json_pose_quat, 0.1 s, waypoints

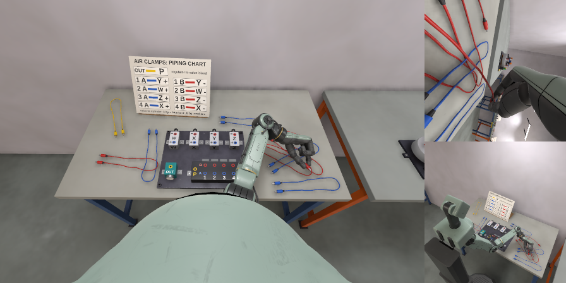R 479 -401 90, -77 -39 -51, 44 -90 3, 0, tips 19 44 149, 21 71 150, 8 54 76, -14 52 68. Base. Head 0 56. Camera 97 0 822, 56 0 -83, 0 -100 0
{"arm": {"position": [0.479, -0.401, 0.090], "rotation": [0.122, 0.847, 0.188, -0.482], "gripper": 0.000, "thumb": [0.019, 0.044, 0.149], "index": [0.021, 0.071, 0.150], "middle": [0.008, 0.054, 0.076], "ring": [-0.014, 0.052, 0.068]}, "base": [0.000, 0.000, 0.000], "head": [0.001, 0.977]}

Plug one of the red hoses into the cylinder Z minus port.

{"arm": {"position": [0.481, -0.401, 0.089], "rotation": [0.123, 0.849, 0.188, -0.478], "thumb": [0.021, 0.059, 0.144], "index": [0.023, 0.057, 0.146], "ring": [-0.014, 0.051, 0.068]}, "head": [-0.002, 0.977]}
